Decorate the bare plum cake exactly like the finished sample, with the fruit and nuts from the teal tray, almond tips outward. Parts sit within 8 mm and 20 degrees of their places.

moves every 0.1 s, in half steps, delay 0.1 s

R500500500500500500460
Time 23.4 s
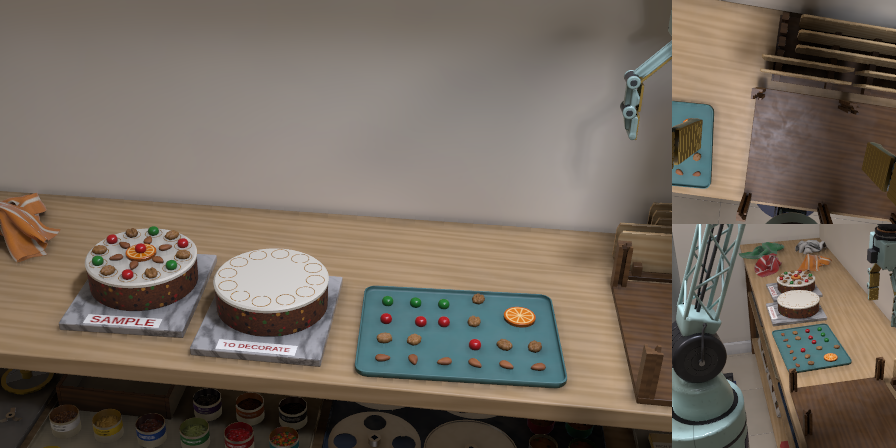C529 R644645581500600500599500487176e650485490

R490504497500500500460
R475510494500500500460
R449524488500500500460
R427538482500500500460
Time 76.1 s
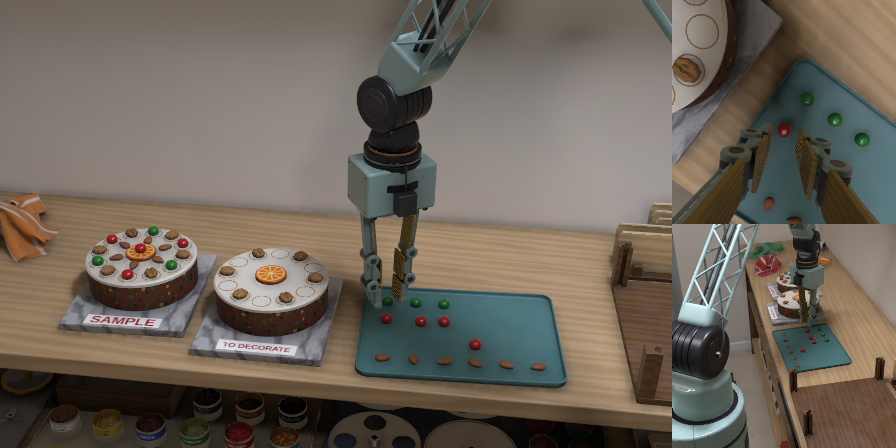C529 R522705564500600500592500538031e571524516

R500534500
R500544500
R501538498
R500528500
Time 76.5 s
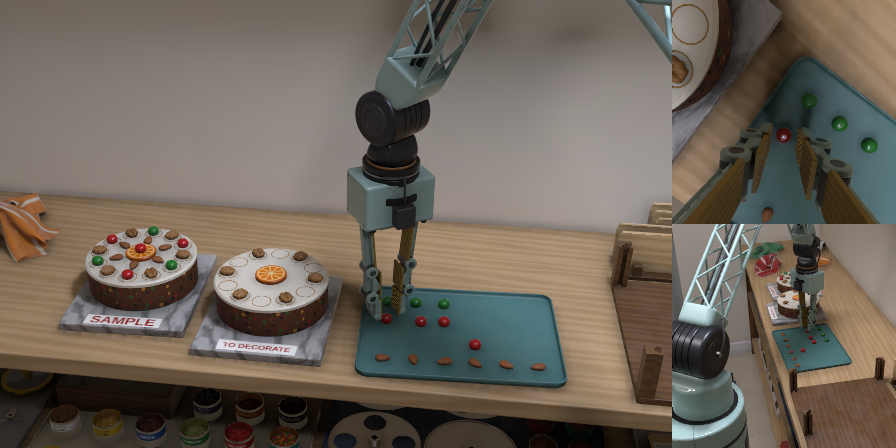C529 R522712564500600500593500538031e569528518

R500518500
R500508500
hold
hold
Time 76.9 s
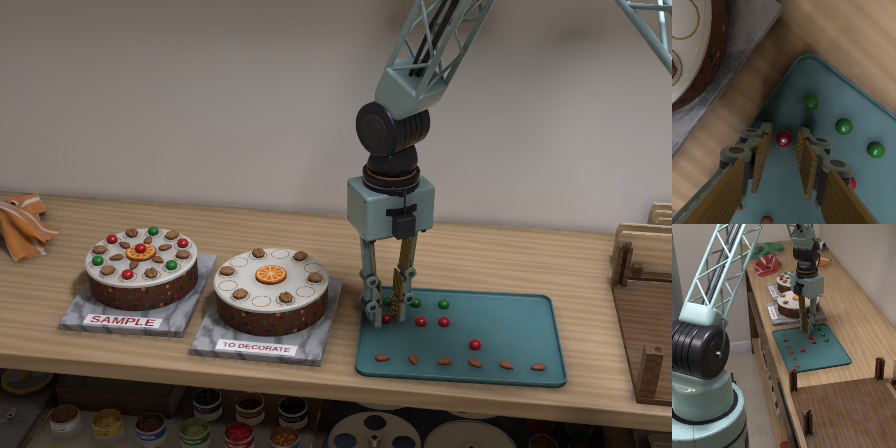C529 R522715564500600500593500538031e567530520

R500500500500500500484
hold
hold
hold
hold
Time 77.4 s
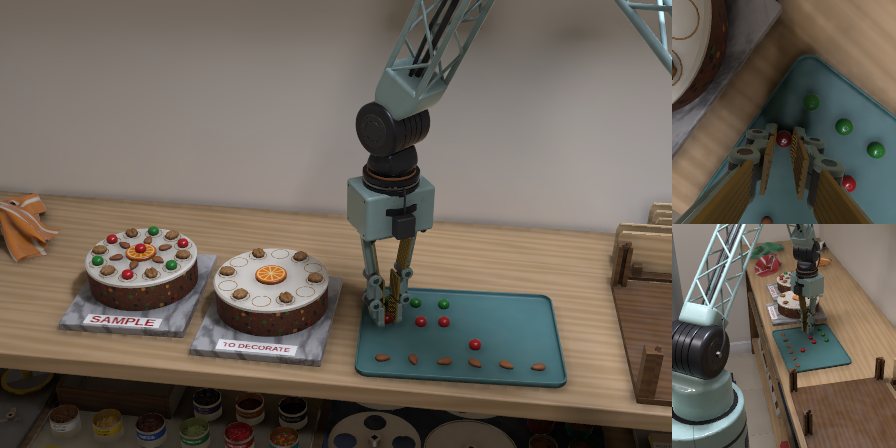C529 R522715564500600500593500538018e567530520

R500500500500500500496
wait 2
R500484500
R497466500
R487444505
R471432514
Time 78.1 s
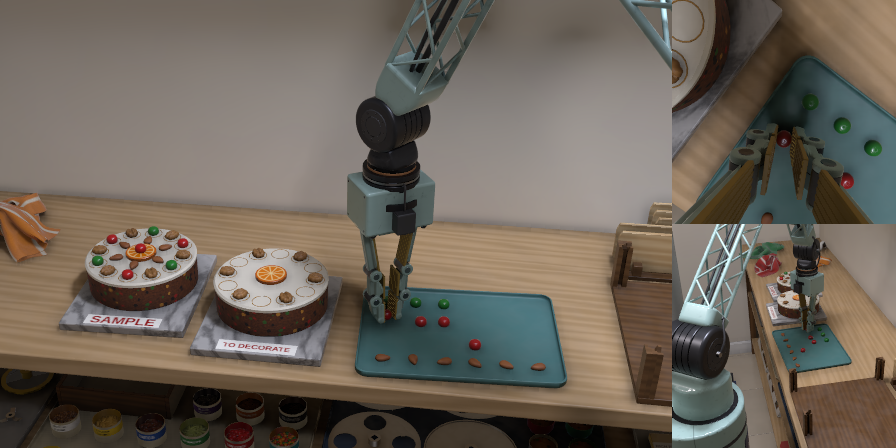C529 R522712564500600500593500538017e568528519

R449428523
R431434532
R418446540
R415454540
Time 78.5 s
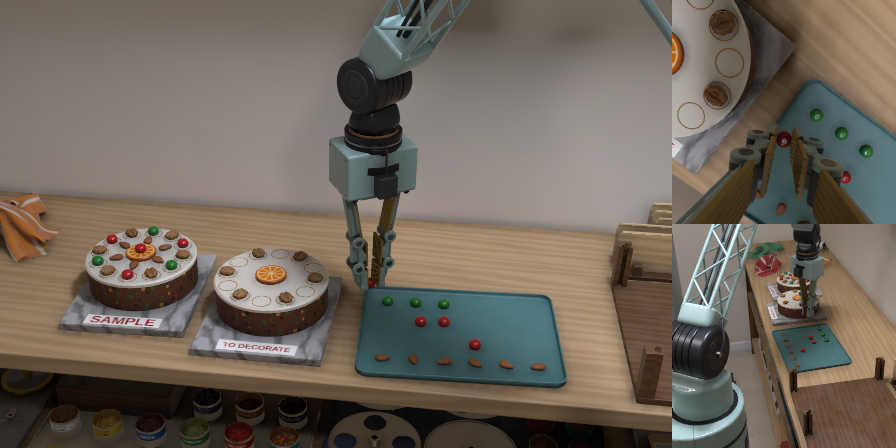C529 R513698569500600500593500538017e569525515

R415464540502502501500
R422476538
R439494528
R460510518
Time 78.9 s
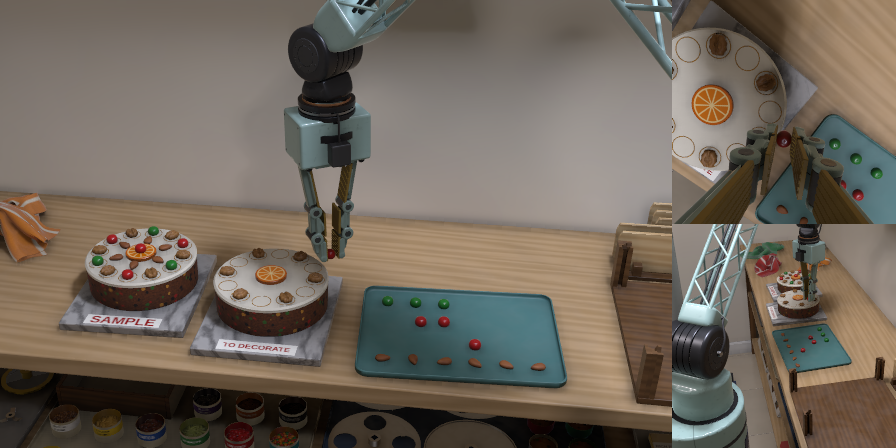C529 R496689577501600499593499537017e563530516

R481514509
hold
R500502500500500503500
hold
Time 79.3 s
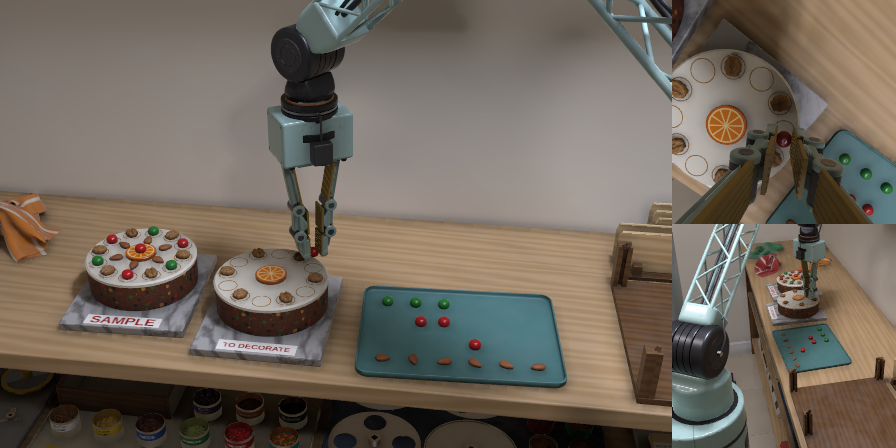C529 R491691579501600500593499537017e560534517

hold
R500520500
R500536500
R498538499
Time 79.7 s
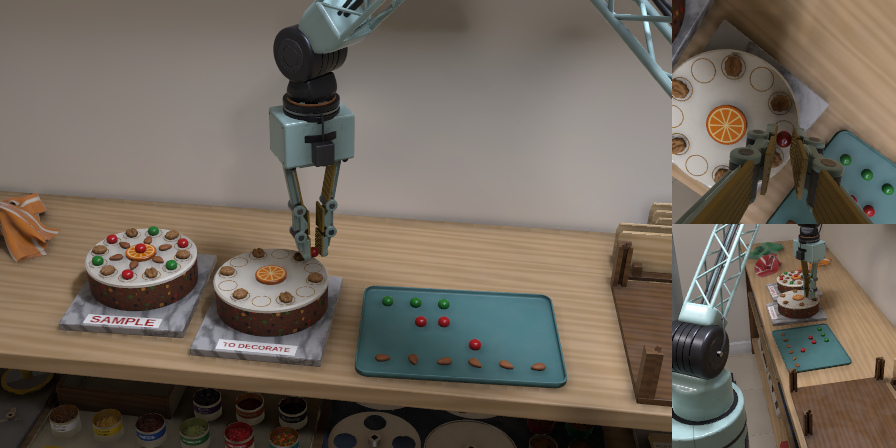C529 R491692579500600500593500537017e560534518

R498522499500500500510
R500508500502500501507
hold
hold
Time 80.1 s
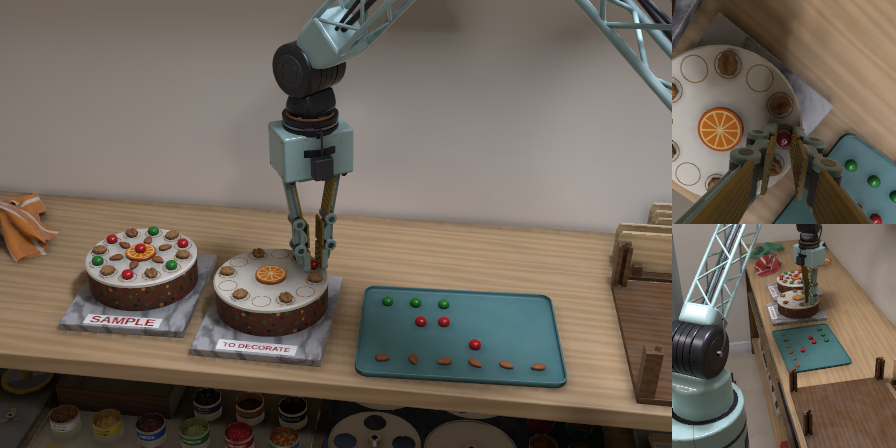C529 R491698579500600500593500537019e558537519

R500500500500500500500
hold
hold
hold
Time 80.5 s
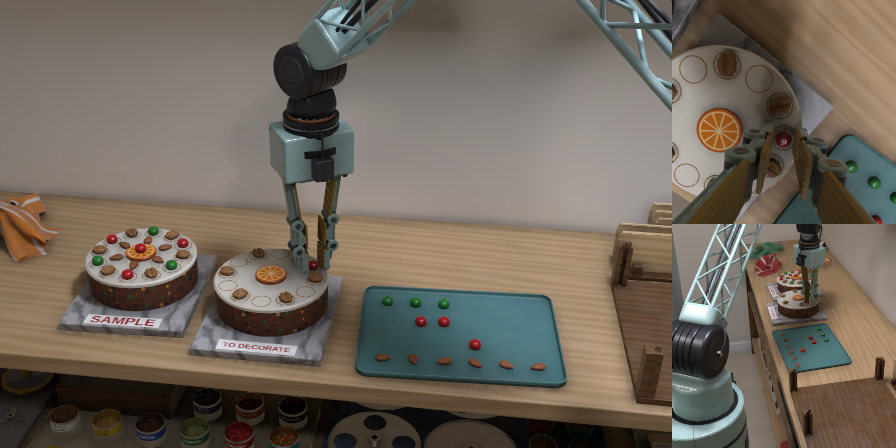C529 R491698579500600500593500537025e558537519

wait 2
R500484500
R503466500500500500506
R518448498
R538446498
R568470497
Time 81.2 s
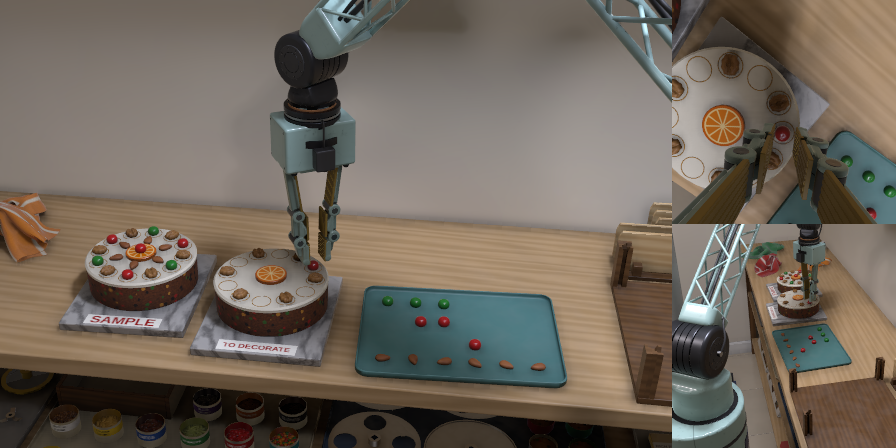C529 R492692579500600500593500537025e561533517

R590502498
R600532497498498499500
R596544497
R582556495
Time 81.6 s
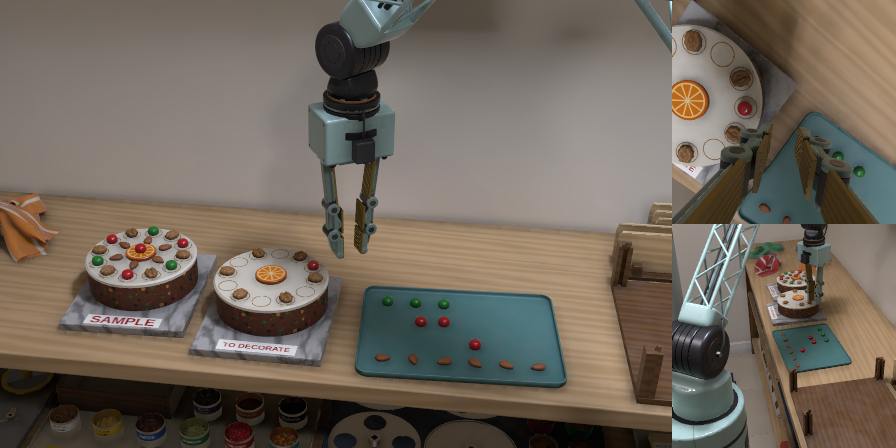C529 R509690579499600501593501538031e571525517

R566562498
R540554499
R520542499
R508522499
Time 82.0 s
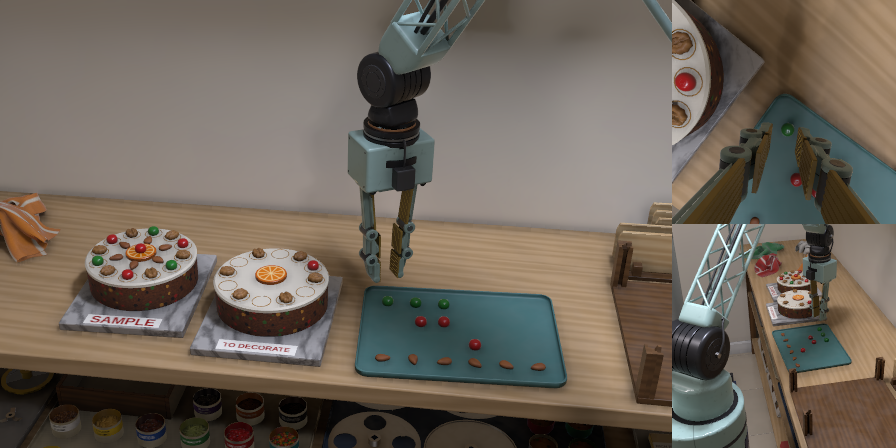C529 R523702578499600500593501538031e574527522

R502508501
hold
hold
R500518500
